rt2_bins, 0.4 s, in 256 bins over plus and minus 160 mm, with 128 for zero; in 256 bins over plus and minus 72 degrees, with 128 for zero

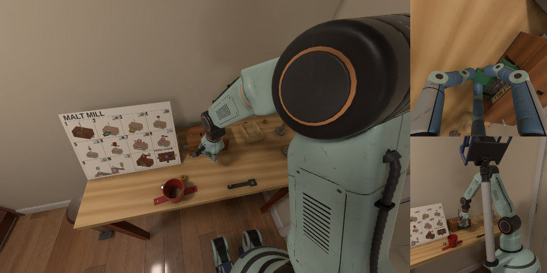R 416 96 869, 11 0 -99, 99 0 11, 19, tips 0 -14 144, 17 8 145, -17 8 145. Base. Camera 51 195 1458, 62 -12 -77, -19 -98 0

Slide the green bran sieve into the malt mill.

0 148 128 127 128 116 128 248 128 128 128 128 128 128 128 128 128 128 128 128
